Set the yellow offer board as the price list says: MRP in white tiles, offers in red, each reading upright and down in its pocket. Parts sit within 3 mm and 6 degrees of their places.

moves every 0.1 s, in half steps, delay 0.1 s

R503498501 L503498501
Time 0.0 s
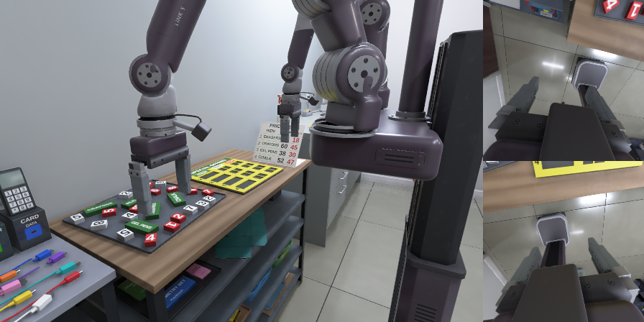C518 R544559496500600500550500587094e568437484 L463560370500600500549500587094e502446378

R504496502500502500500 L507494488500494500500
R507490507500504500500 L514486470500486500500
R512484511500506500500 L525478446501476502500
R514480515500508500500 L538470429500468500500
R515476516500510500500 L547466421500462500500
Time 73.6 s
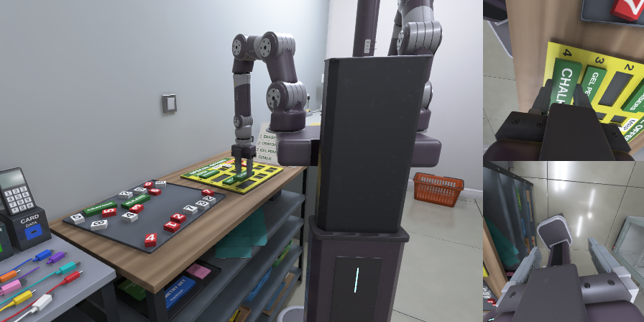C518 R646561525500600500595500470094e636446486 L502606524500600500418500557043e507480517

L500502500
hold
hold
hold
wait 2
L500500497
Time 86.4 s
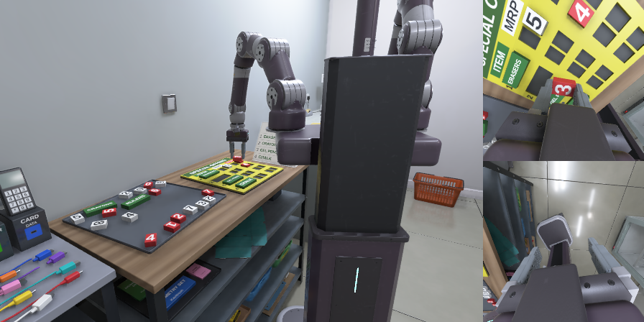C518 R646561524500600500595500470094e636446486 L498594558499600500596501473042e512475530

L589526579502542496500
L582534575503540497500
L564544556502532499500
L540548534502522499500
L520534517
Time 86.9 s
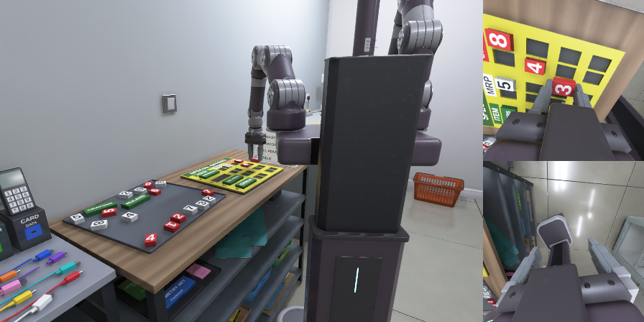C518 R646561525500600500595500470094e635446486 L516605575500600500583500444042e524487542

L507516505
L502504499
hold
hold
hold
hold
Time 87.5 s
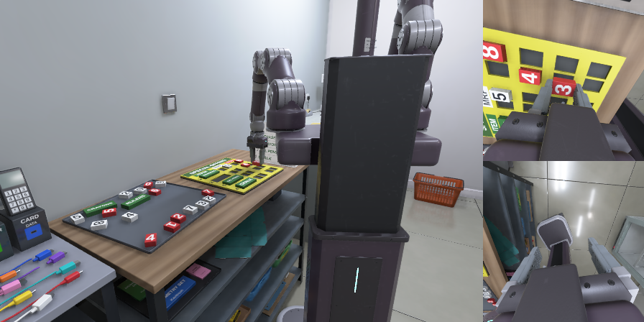C518 R646561524500600500595500470094e636446486 L517607576500600500582500443042e524489543

hold
L499498496
hold
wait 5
L499500498
L499504498
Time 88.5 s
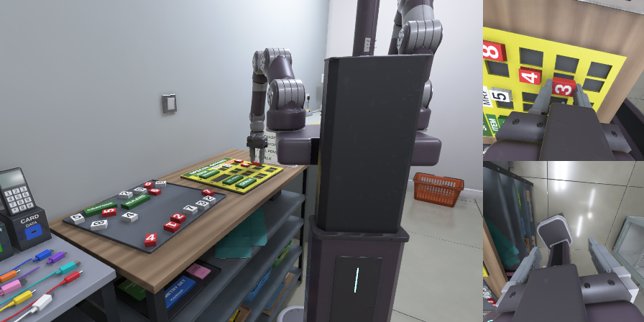C518 R646561524500600500595500470094e636446486 L517607576500600500582500443042e524489543

L499508498
L500508500
L500508500
L500510497
L500510497
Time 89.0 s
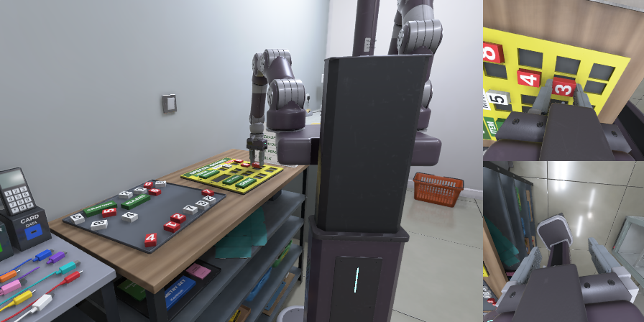C518 R646561524500600500595500470094e636446486 L517610576500600500582500443042e524491544

L502508499
L502508499
L499510498
L499510498
L500510497
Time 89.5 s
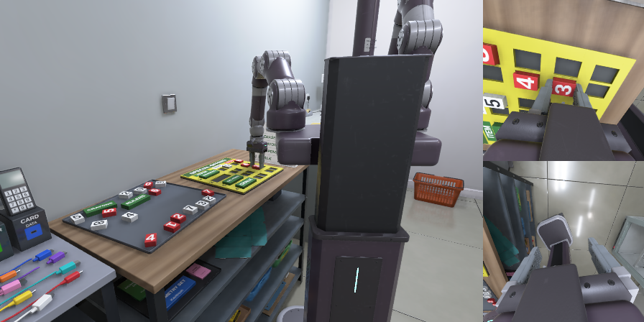C518 R646561524500600500595500470094e636446486 L517613576500600500582500443042e523494545

L502508499
L500498497
hold
hold
hold
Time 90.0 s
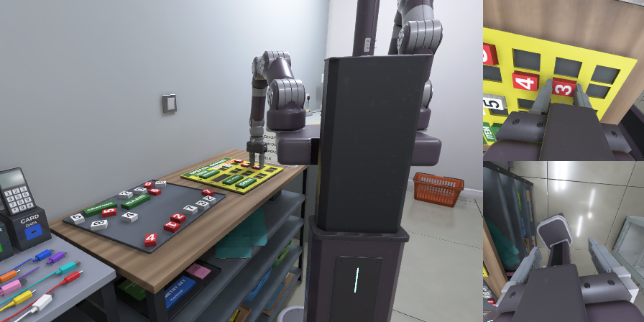C518 R646561525500600500595500470094e636446486 L517613576500600500582500443042e523494545

hold
hold
L502498499500500500511
hold
hold
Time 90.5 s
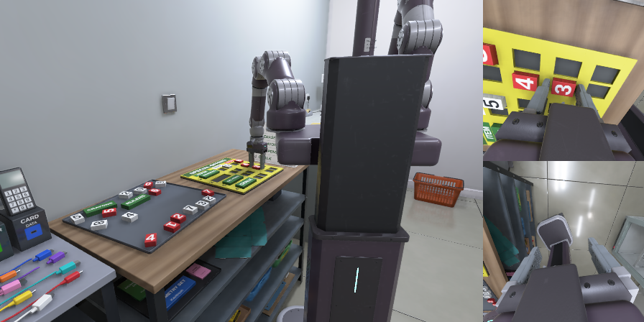C518 R646561524500600500595500470094e636446486 L517613576500600500582500443053e523494545

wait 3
L499474498
L495448491
L478434469500502500500
L460432444
L447446422
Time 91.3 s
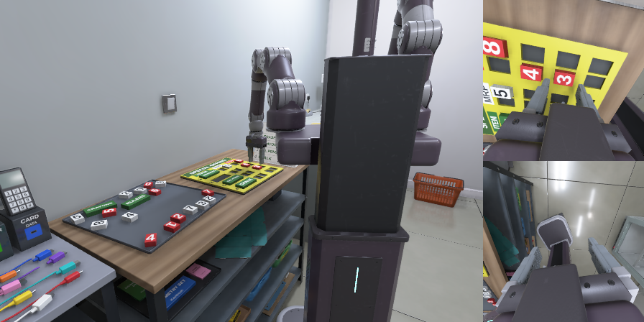C518 R646561525500600500595500470094e636446486 L514602572500600501582501442053e521481538

L436460410
L431474404498502501500
L430480402
L428486401497502500500
L430490399497502500500
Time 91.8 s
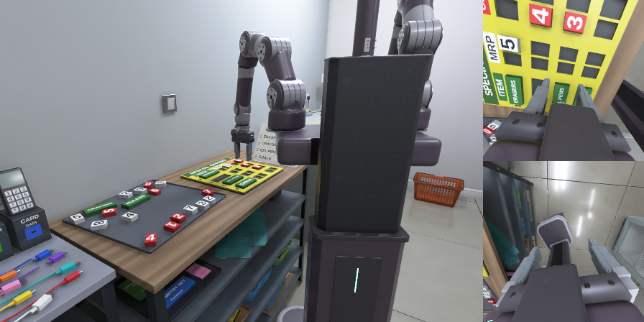C518 R646561524500600500595500470094e636446486 L496593548500600501581501442053e507471523

L430496399498502501500
L428498401
L430502399498502501500
L430508399
L430518402497502503500
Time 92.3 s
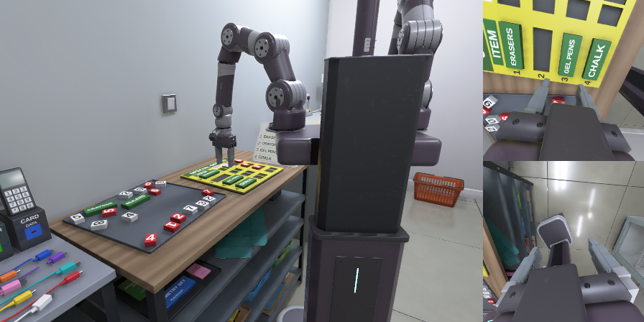C518 R646561524500600500595500470094e636446486 L477593521501600501580500440053e492470506

L435530406
L453540430498502501500
L471546457
L486534478
L495516491
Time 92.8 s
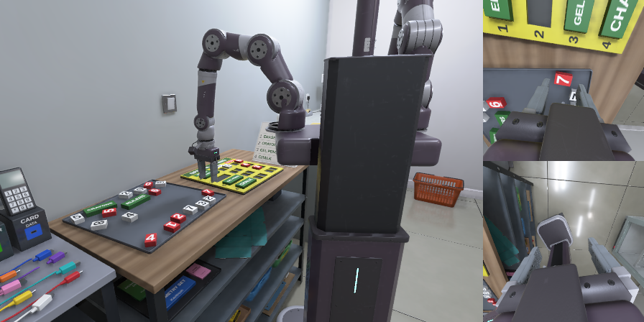C518 R646561524500600500595500470094e636446486 L464603503501600501579500439053e480479497

hold
hold
hold
hold
hold
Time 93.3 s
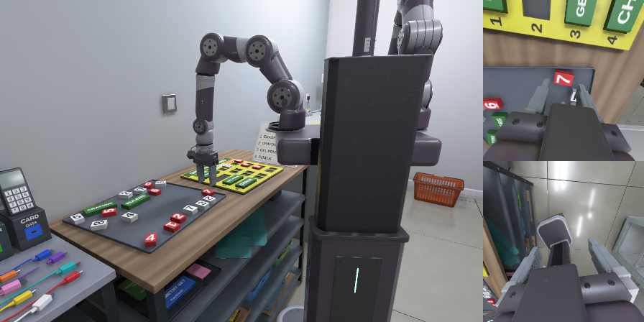C518 R646561524500600500595500470094e636446486 L464604502500600500579500439053e480479497

hold
hold
hold
hold
L503498500
hold
L503498500
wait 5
L503520497
L502540496
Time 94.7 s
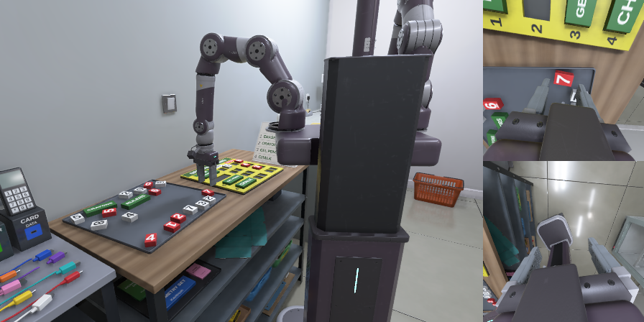C518 R646561524500600500595500470094e636446486 L464606502500600500579500439053e479481497

L500544497
L502536499
L502522499
L502508499
hold
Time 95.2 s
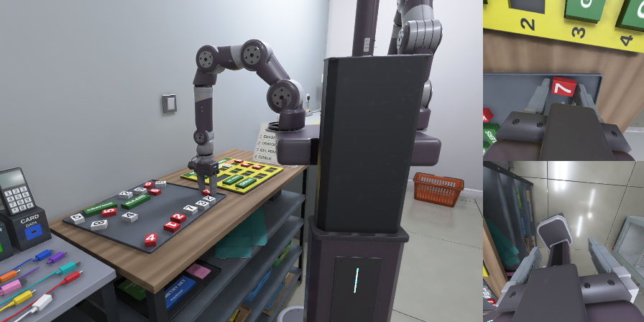C518 R646561524500600500595500470094e636446486 L464614502500600500579500439053e476488498

L503498500
hold
hold
L502498499500502500478
hold
hold
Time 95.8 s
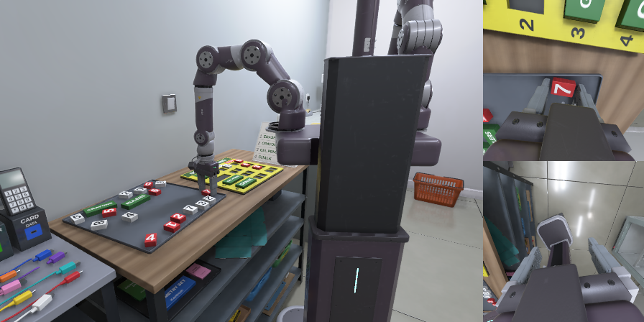C518 R646561524500600500595500470094e636446486 L464614502500600500579500438042e476488498

hold
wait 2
L502474499
L505446503
L525432520
L545428540
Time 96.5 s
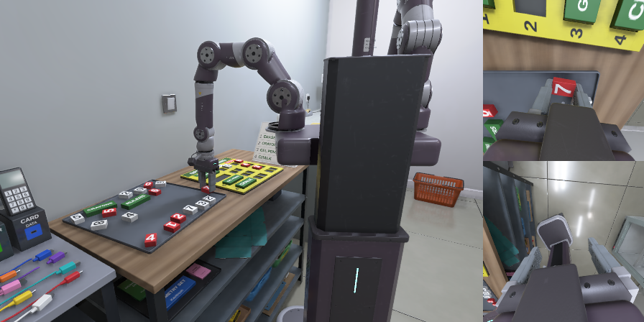C518 R646561524500600500595500470094e636446486 L465607503500600500579500438042e480480498

L565440560500498500500
L579458574
L586472582
L587480583502498499500
L589486582
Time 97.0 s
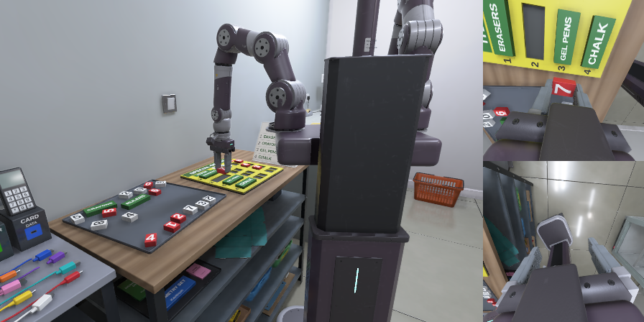C518 R646561524500600500595500470094e636446486 L483594521499600500580501439042e499469512

L591492582500498497500
L590494584500498497500
L590498584502498499500
L590502584502498499500
L590506584
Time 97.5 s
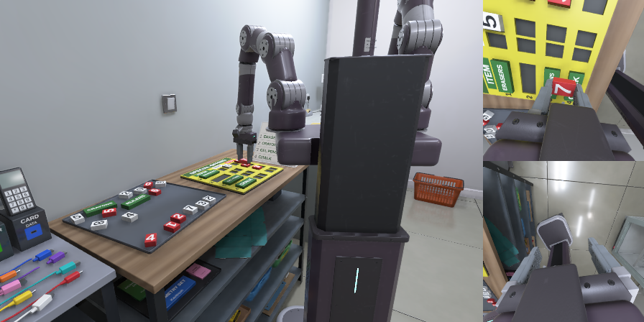C518 R646561524500600500595500470094e636446486 L507593544498600499581501441042e518470526

L590510581502498496500
L589516579
L586526579502498499500
L582536575502498499500
L561544556
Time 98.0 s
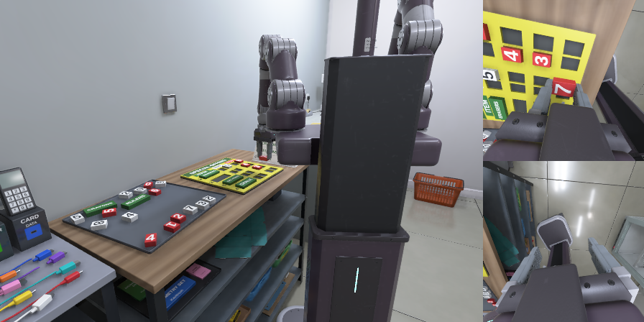C518 R646561524500600500595500470094e636446486 L530598567499600499582501442042e534480538

L539548533
L519534516
L505516503502498499500
hold
hold
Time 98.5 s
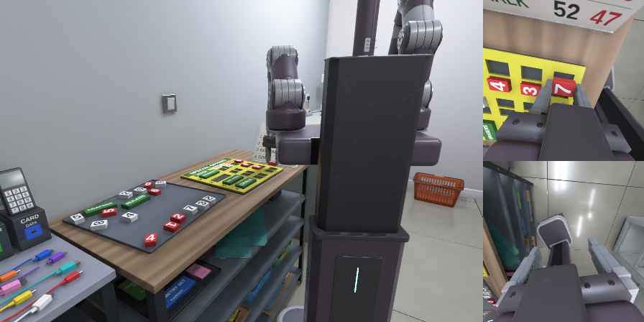C518 R646561524500600500595500470094e636446486 L537607573500600500582500443042e537487542

hold
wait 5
L499498498
L497498497
hold
hold
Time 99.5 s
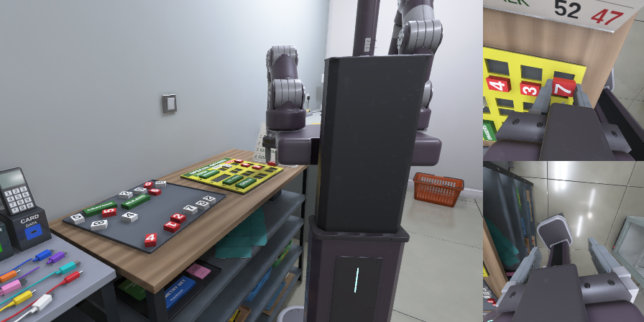C518 R646561524500600500595500470094e636446486 L536607573500600500582500443042e537487542

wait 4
L500500500
L503504503
L503508503
L502508499
L500510497
L500510497
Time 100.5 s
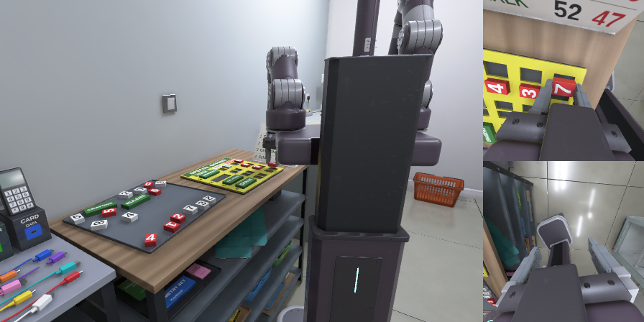C518 R646561524500600500595500470094e636446486 L537609574500600500582500443042e537489543

L499510498
L500508500
L500508500
L500510497
L500510497
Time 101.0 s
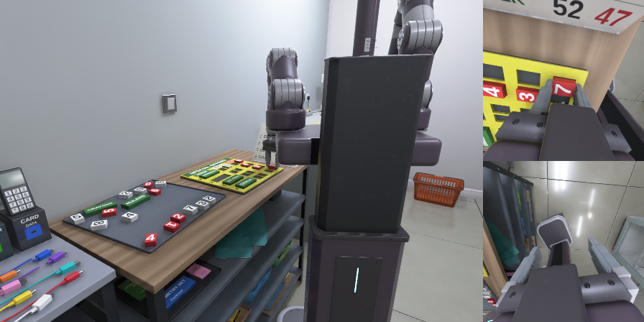C518 R646561524500600500595500470094e636446486 L537612574500600500582500443042e537492544

L500508497
L499508498
L499508498
L499498498
hold
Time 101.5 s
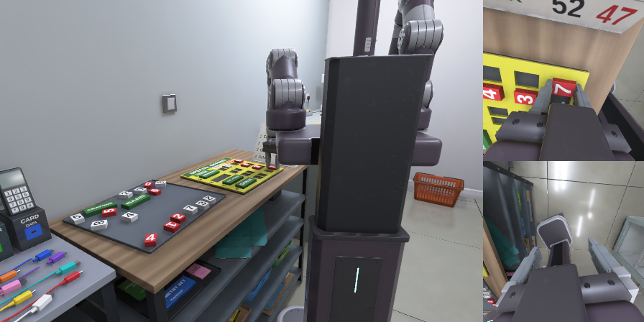C518 R646561524500600500595500470094e636446486 L537613574500600500582500443042e537493545

hold
hold
hold
hold
L502498499500500500511
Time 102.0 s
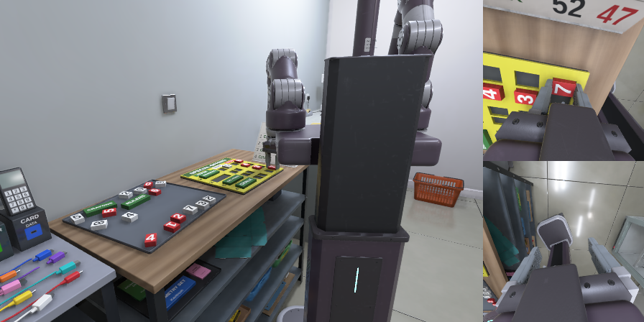C518 R646561524500600500595500470094e636446486 L537613574500600500582500443042e537493545

hold
hold
hold
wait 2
L496474495500496500500
L488448489500490500500
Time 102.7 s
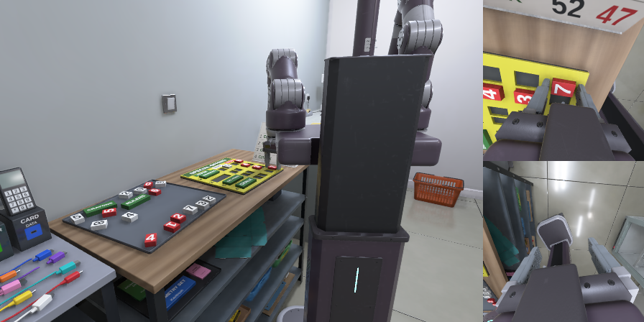C518 R646561524500600500595500470094e636446486 L537613574500600500582500443053e537491544

L466438469500478500500
L439442447500466500500
L420450431500460500500
L414458421500458500500
L413464417498456501500
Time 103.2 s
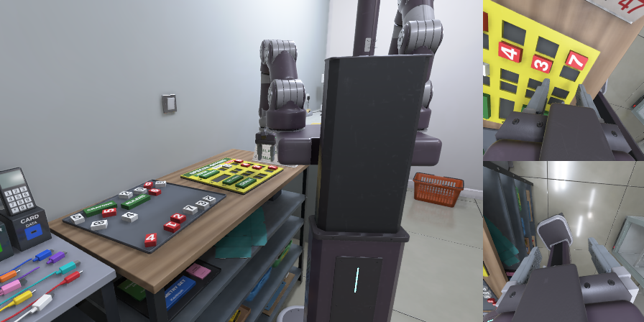C518 R646561524500600500595500470094e636446486 L523598562500600501595500468053e526475533

L413468411498456501500
L415472407498456501500
L417476406498456501500
L417480406498454501500
L420482403497454500500
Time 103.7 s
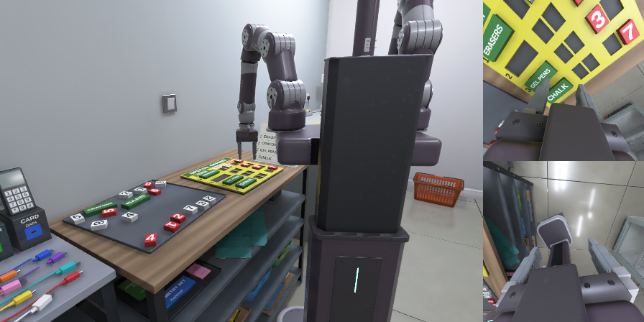C518 R646561524500600500595500470094e636446486 L500590538500600501600500509053e509466517

L421482402497456500500
L421484399498456501500
L423488398497456503500
L424490396497456503500
L426492395498456501500
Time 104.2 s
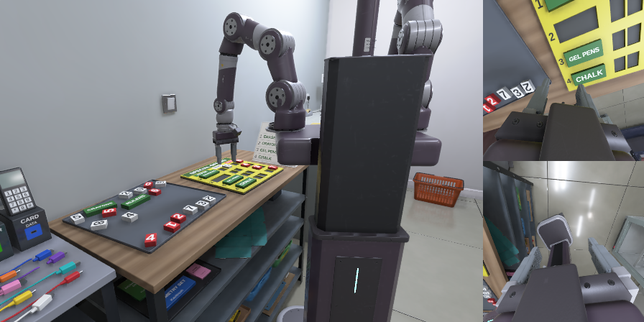C518 R646561524500600500595500470094e636446486 L479586511500600501588499548053e496463498

L430492394498456501500
L432494393496456501500
L433498391496456501500
L435500390498454501500
L436502389498454501500
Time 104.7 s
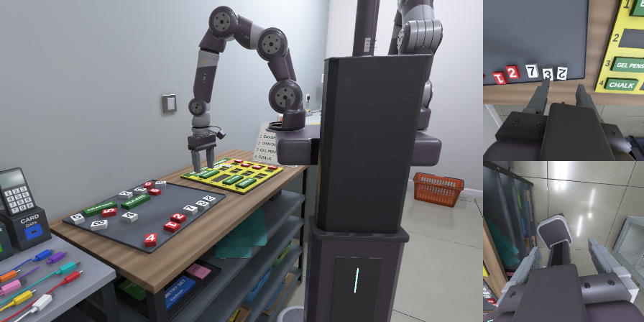C518 R646561524500600500595500470094e636446486 L460585483501600501561499580053e486464478

L439504386496456501500
L442508386496456501500
L445510386498456501500
L448514387498456501500
L452520386498456501500
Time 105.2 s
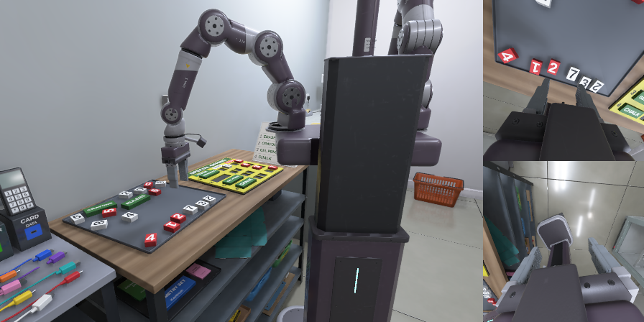C518 R646561524500600500595500470094e636446486 L444587452501600501523499597053e479472459

L455526386496456501500
L461538386496456501500
L467548394498456501500
L479552420498466501500
L488552449497478503500
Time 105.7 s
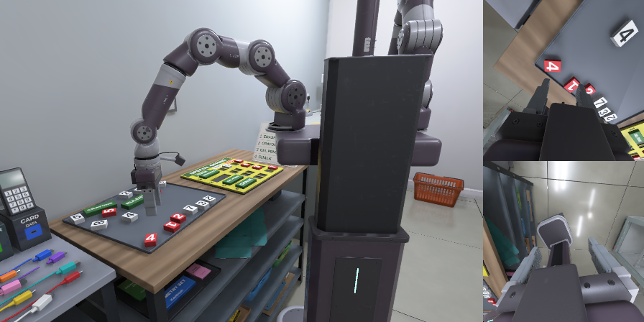C518 R646561524500600500595500470094e636446486 L434597423501600501483499598053e473489443

L495536475497488503500
L499516493
hold
L503500500
hold
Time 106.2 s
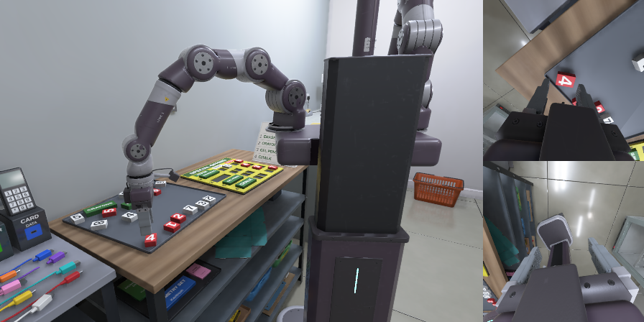C518 R646561524500600500595500470094e636446486 L433604418500600500476500597053e472494440

hold
hold
hold
L503498503
L504498505
L504496505
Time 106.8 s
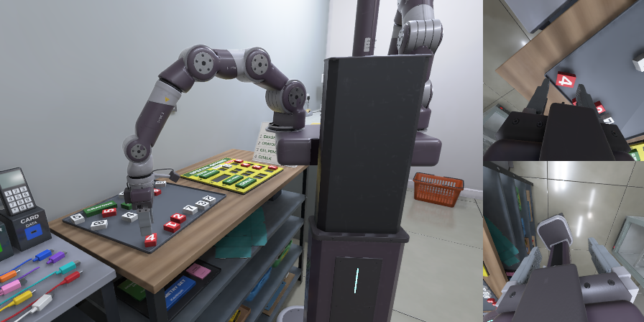C518 R646561524500600500595500470094e636446486 L433604418500600500476500597053e472494441

hold
L501498502
hold
L503508503
L503526510500502500500
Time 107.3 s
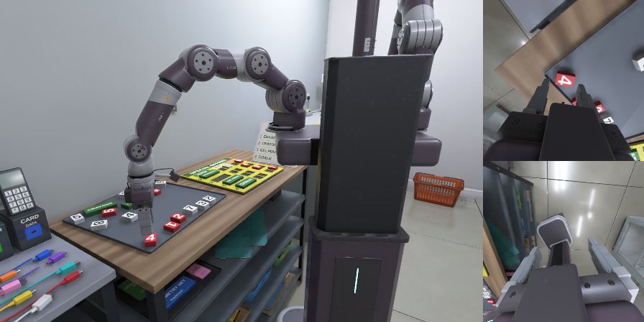C518 R646561524500600500595500470094e636446486 L433605419500600500476500597053e472494441

L503540510
L502540506
L503530503
L501514502
L504504502
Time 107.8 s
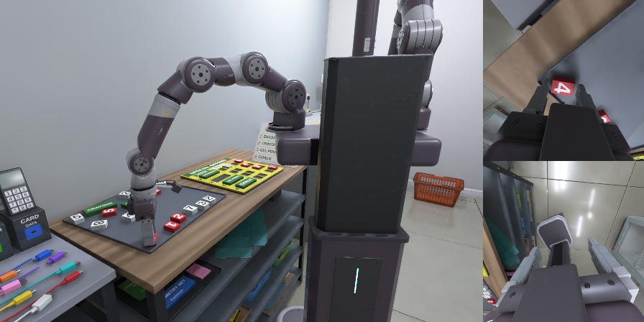C518 R646561524500600500595500470094e636446486 L433614420500600500477500597053e470501440

hold
hold
L501498502
hold
L501498502500500500478
hold
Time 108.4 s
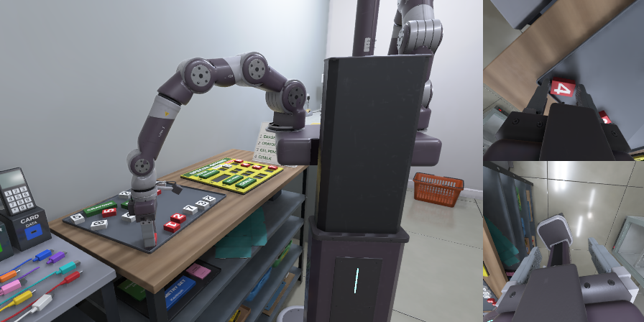C518 R646561524500600500595500470094e636446486 L433614420500600500477500597043e470501440

hold
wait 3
L501470502
L504442507500498500500
L513426534500492500500
L524424561500486500500
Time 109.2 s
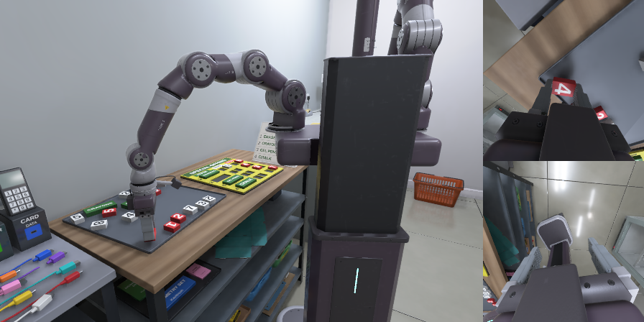C518 R646561524500600501595500470094e636446486 L433606421500600500475500597042e472492443

L533436588502482499500
L541454607502482499500
L549468616502482499500
L553478618502482499500
L556484618502480499500
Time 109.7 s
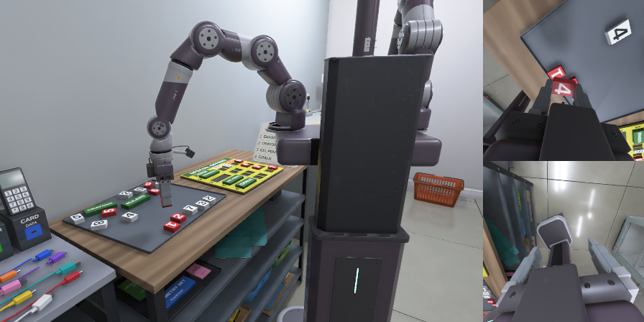C518 R646561524500600500595500470094e636446486 L443593447499600499460501591042e478475460

L558488617502480499500
L562492615502482499500
L563494614503482500500
L565496613503484500500
L568498613502486499500
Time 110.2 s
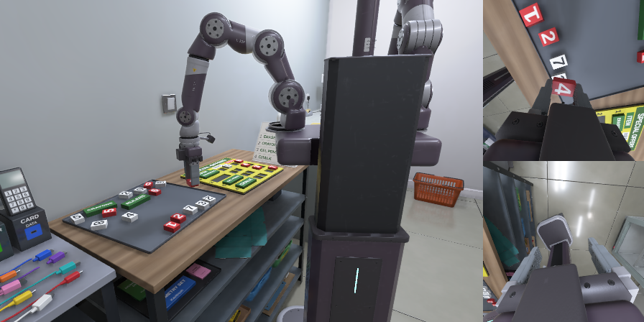C518 R646561524500600500595500470094e636446486 L459591479499600499444500583042e484468480

L569498612503488497500
L571500611503492497500
L574502608502496499500
L575502607503496500500
L577502605
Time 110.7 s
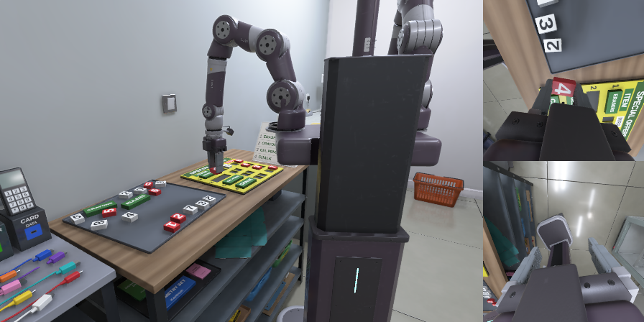C518 R646561524500600500595500470094e635446486 L477591509499600499438501578042e495466502

L580504603502496499500
L583506600502494499500
L586506600503492497500
L589508598503488497500
L589510595503486497500
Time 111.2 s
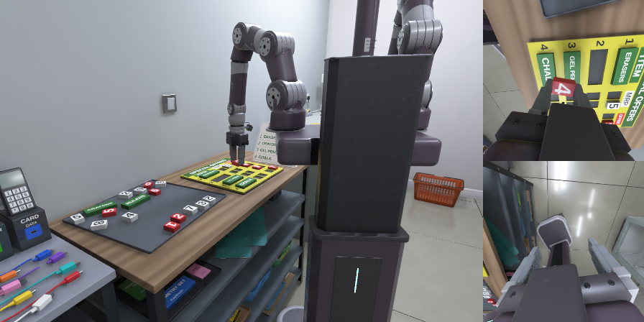C518 R646561524500600500595500470094e636446486 L498592536499600499433500574042e511469521

L592514592503484497500
L594516588502482499500
L596524581502480499500
L594534573503482497500
L574544553503486497500
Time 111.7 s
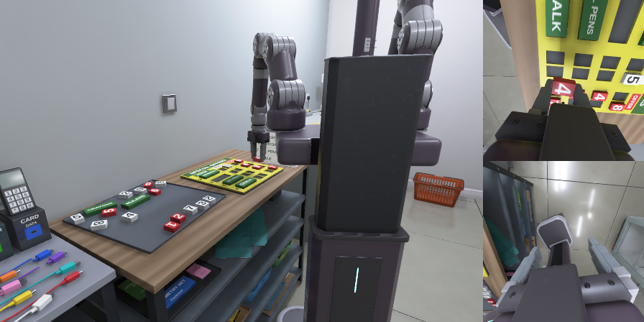C518 R646561524500600500595500470094e636446486 L522598560499600499422500562042e529478535

L550548531502490499500
L524534513502494499500
L508516503
hold
L500500497
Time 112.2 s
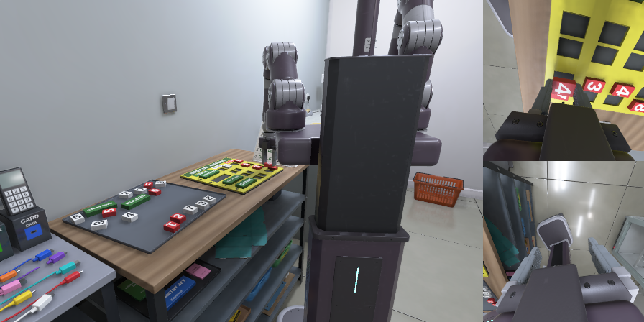C518 R646561524500600500595500470094e635446486 L532606566500600499418500557042e533485540

hold
hold
hold
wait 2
L499500496
hold
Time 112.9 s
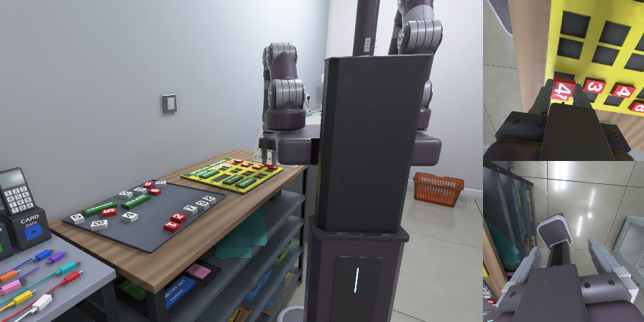C518 R646561524500600500595500470094e636446486 L531607566500600500418500557042e533485540

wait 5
L499500498
L499504498
L499508498
L500510497
L500510497
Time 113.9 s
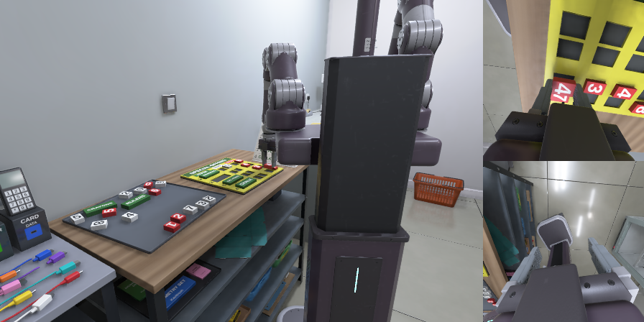C518 R646561524500600500595500470094e636446486 L531608566500600499418500557042e533487541

L502508499
L500508497
L500510497
L499510498
L500510500
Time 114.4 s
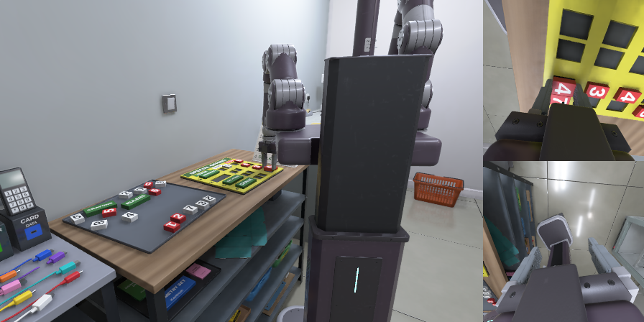C518 R646561524500600500595500470094e636446486 L531611566500600499418500557042e533489542

L500508500
L500508497
L500510497
L500498497
hold
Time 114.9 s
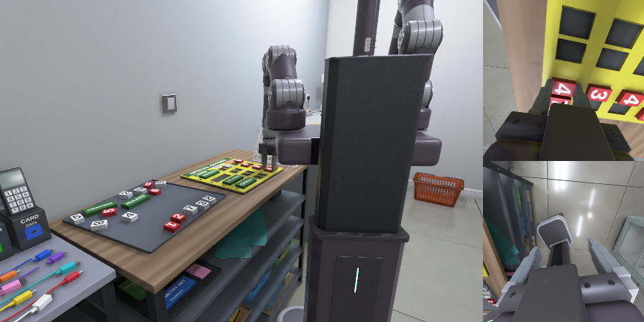C518 R646561524500600500595500470094e636446486 L531613566500600500418500557042e533491542

hold
hold
hold
hold
L499498498500500500511
hold
